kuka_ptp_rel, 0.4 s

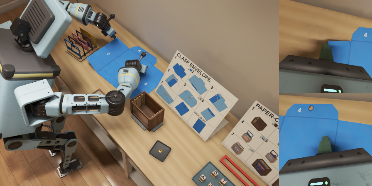R joints 110 30 -92 78 -112 42 22, 704 -113 16, 54 36 -76, 55 -83 0, 0. L joints 126 31 -104 83 -108 68 63, 675 205 62, 43 8 -90, 11 -99 -4, 0. Torso joints 356. Base. Camera 116 -1036 1234, 31 50 -81, 85 -53 -1

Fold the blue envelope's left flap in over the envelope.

R: GRIP(0.1)
L: PTP_REL {A1 3.48, A2 -3.82, A3 0.65, A4 -2.66, A5 3.61, A6 2.89, A7 -0.53}
